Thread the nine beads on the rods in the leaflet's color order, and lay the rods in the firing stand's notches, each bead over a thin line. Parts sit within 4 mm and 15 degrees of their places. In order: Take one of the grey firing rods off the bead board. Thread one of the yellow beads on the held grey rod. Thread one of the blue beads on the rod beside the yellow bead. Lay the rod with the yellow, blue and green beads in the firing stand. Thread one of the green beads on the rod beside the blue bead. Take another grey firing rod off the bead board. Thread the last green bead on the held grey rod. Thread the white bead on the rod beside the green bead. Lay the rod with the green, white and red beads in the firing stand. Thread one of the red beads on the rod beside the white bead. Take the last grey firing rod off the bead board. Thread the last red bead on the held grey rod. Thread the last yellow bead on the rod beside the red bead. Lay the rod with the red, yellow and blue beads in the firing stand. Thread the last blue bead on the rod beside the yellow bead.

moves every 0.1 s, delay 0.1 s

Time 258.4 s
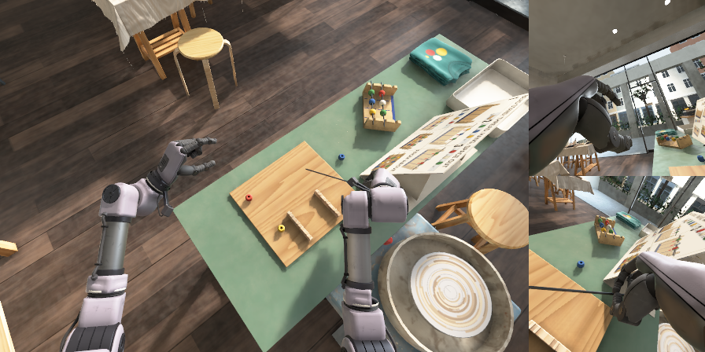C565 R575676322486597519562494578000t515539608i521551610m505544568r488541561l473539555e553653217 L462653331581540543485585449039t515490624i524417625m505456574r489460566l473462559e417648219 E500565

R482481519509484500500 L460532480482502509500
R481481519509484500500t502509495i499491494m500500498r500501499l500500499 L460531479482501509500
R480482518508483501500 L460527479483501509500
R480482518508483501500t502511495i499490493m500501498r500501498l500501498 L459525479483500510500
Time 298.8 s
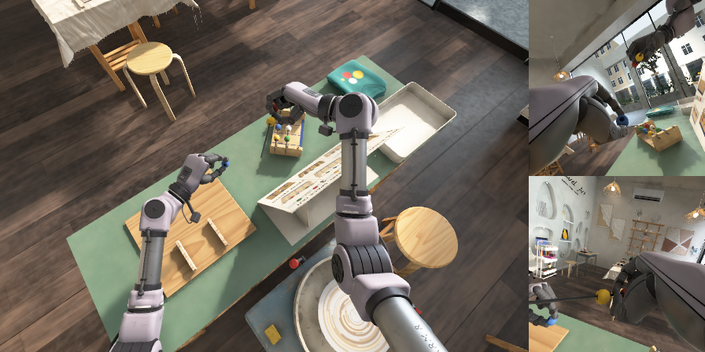C565 R503636358434575504448450569000t515538608i521550610m505544570r489540561l473539555e545633262 L469667337561553559484581444008t515472624i521442626m505455563r488457556l472460551e434656214 E500565

L525470477519503495500
L524469477519503495500
L522468477518502494500
L521467478518501494500
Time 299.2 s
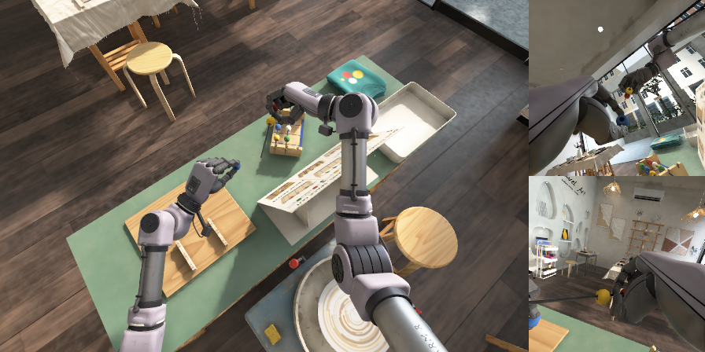C565 R503636357434575504448450569000t515538608i521550610m505544570r489540561l473539555e545633262 L480653327566532568488594468008t515472624i521442626m505455563r488457556l472460551e437656208 E500565

L517468479518499494500
L514468480518498493500
L510474484514497494500
L507480489511498495500
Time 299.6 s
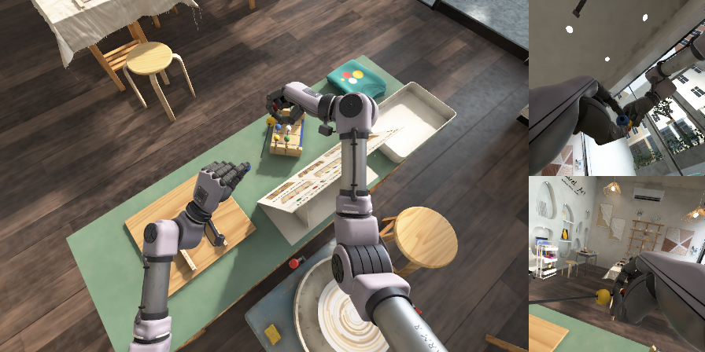C565 R502636357434575504448450569000t515538608i521550610m505544570r489540561l473539555e545633262 L486639319566508575496600493008t515472624i521442626m505455563r488457556l472460551e441657203 E500565

L503488494506499497500
hold
hold
hold
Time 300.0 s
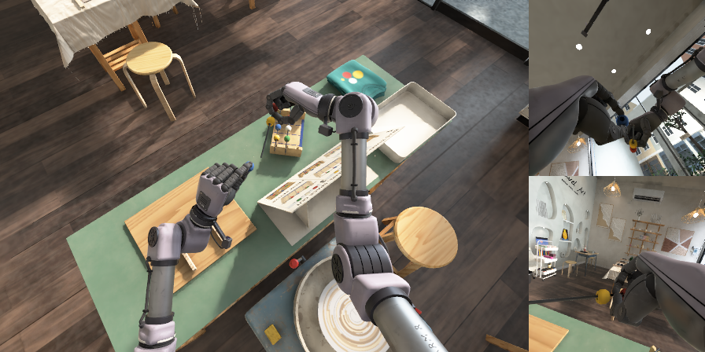C565 R502636358434575505448450569000t515538608i521550610m505544570r489540561l473539555e545633262 L487634317565500576500600500008t515472624i521442626m505455563r488457556l472460551e443657202 E500565

L510501502501502500500
L519502505501503500500
L518501510500503500500
L509500512
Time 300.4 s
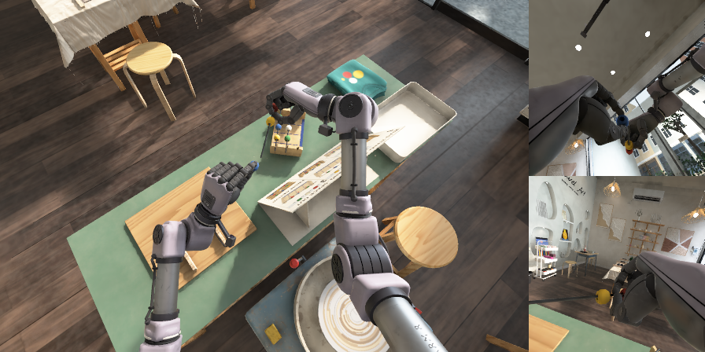C565 R503636358434575505448450569000t515538608i521550610m505544570r489540561l473539555e545633262 L493635318567499574500600501008t515472624i521442626m505455563r488457556l472460551e448656206 E500565

L503500513
L503500513
L503500513
L503500512
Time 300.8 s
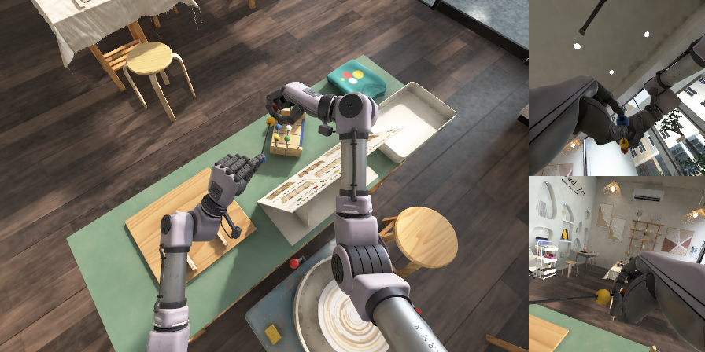C565 R503636358434575505448450569000t515538608i521550610m505544570r489540561l473539555e545633262 L494635323568500574500600500008t515472624i521442626m505455563r488457556l472460551e449656211 E500565

L501500507
Lt504488496
L500500500
hold
